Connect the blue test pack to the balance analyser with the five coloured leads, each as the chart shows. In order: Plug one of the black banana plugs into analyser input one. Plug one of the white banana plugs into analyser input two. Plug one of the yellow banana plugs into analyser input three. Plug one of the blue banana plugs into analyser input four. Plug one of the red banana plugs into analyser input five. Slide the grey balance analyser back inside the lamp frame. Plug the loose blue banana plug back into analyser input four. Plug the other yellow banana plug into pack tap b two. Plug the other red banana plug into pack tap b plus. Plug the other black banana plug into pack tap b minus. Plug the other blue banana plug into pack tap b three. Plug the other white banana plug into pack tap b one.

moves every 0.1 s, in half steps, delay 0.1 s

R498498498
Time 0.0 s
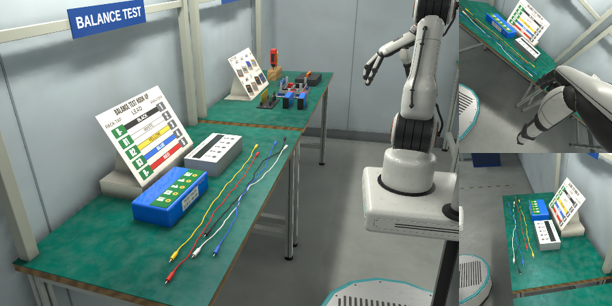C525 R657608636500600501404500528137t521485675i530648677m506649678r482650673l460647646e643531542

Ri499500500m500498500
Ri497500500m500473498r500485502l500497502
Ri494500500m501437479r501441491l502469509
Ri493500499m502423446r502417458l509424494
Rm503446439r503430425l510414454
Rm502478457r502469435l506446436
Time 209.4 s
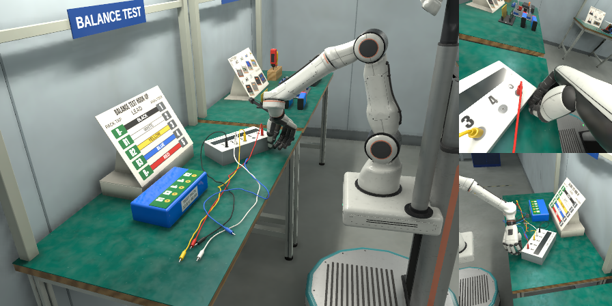C525 R541681663474596513565507576000t519553676i529568676m506572677r482574673l461576655e617563586

R538494498500494500500i501506502
R551494500500488500500
R545496513500480500500t502510497i500496498m500498499
R535496529500472500500t503521492i499489495m500495497
R525498541502464500500t503524490i499487494m501494497
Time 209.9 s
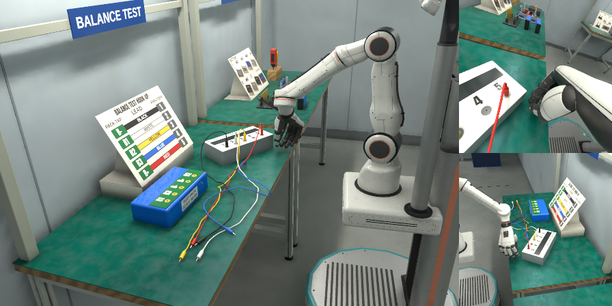C525 R551680665472596509554507584000t520559675i530573678m506571677r482574673l461576655e628562581

R516498546502458500500t502514495i499492497m501497499
R504500548502454500500t501505498i499496499m500499500
R498500549502454500500t500497500i499500500m499501500
R493498542502458500500t500496500i500501500m499501500
R489498534502464502500
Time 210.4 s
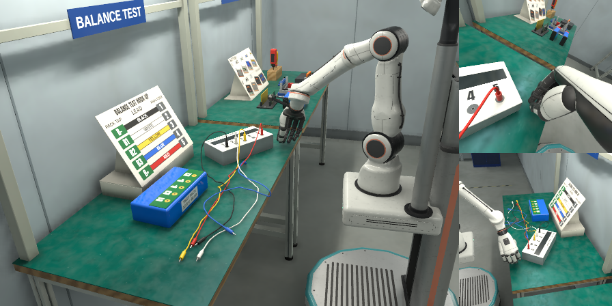C525 R553680677471596498516507598000t520559674i530574678m505572677r482574673l461576655e629562582

R489496530502468502500t501499501
R490496528502472502500t502509498i499495498m501498499
R490498524502474502500t503520493i499488496m501495498
R487498522502476502500t503524490i498486494m501494497
R489498520502478502500t502514495i499491497m500496499
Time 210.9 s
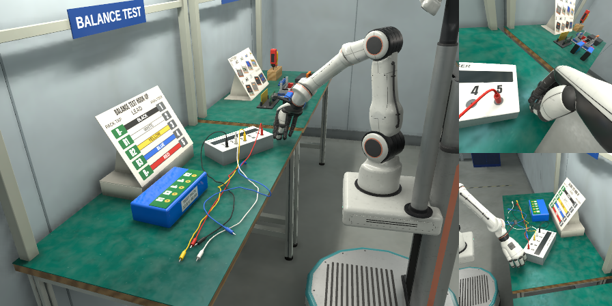C525 R550680684473596491488506599000t521561674i531573678m506571677r482574673l461576655e626562588

R489498520502478502500t501506498i499495498m500499500
R487500520500476500500t500498500i500499500m500501500
R485500523500474500500t500496501i500501500m500501500
R483500521500474502500
R483498521501474504500
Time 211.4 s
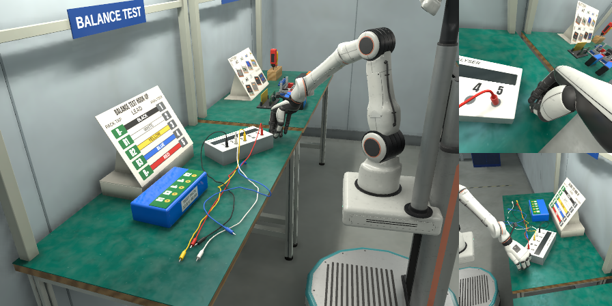C525 R547680690476596486465505594000t520558674i531574678m506572677r482574673l461576655e622564595

R478498528503470504500t501506498i499496499m500498500
R473498533502464502500t502517494i499490496m500496498
R467500536500462502500t503524490i498486494m501494497
R465500532500466502500t502515494i499491496m501496498
R463502520500474502500t501506498i499495499m500499500
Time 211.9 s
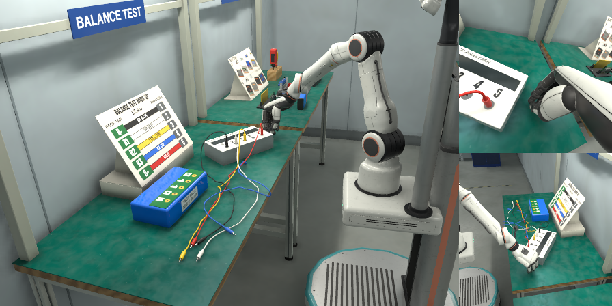C525 R540680698481596480438504578000t520562673i531573677m506571677r482574673l461576655e617569609

R462502504500484502500t500498500i500499500m500501500
R475500496t500495501i500501500m499501500
R489498496500498502500i500501500m500501500
hold
Rt501506499i499496499m500498500
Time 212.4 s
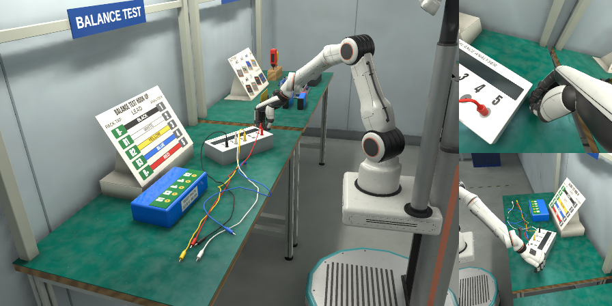C525 R534681700483596478430504571000t520557674i531575678m506572677r482574673l461576655e614571613

Rt502518494i498489496m500495498
Rt503526490i498485494m501493497
Rt503519492i499489495m501495497
R501498496t502510496i499493497m500497498
Rt501501499i499497499m500499499
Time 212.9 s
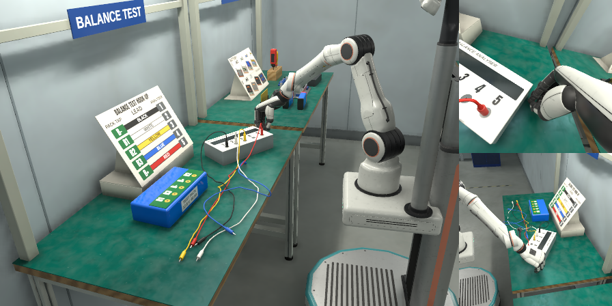C525 R534681700483596478430503571000t520562673i532573678m506571677r482574673l461576655e614571613

Rt500494501i499501500m500501500
Rm500501501
hold
R497498494t501500500i500499500
R486498486t502512496i499493498m500497498
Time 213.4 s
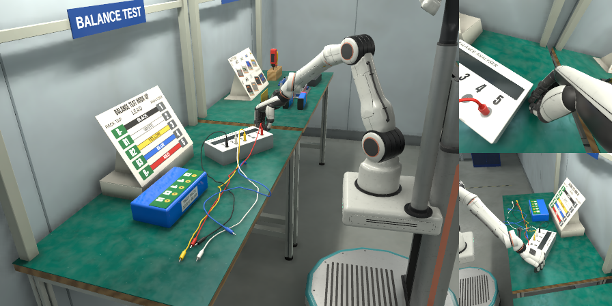C525 R534681700483596478430503571000t520556674i531574678m505572678r482574673l461576655e614571613

R474500480t503523491i499487495m501494496
R464500479500496500500t503524491i499486495m501494497
R454500479498492500500t502515495i500493497m500497499
R441498475498490500500t502507497i500498499m500499500
R435498472498488502500t501500500i501503501m500502501
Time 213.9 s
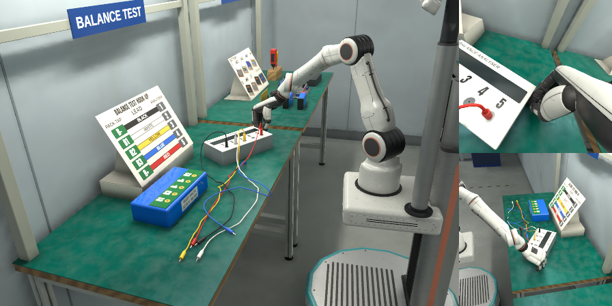C525 R529681699484596479428503569000t519559674i530569677m506570677r482574673l461576655e611572613

R435500472496486503500t501497501i501504502
R437500474496486503500t501497501i502505502
R434500470498486502500t501499500i502506502
R436500468498486502500
R438500467498486502500t501501499
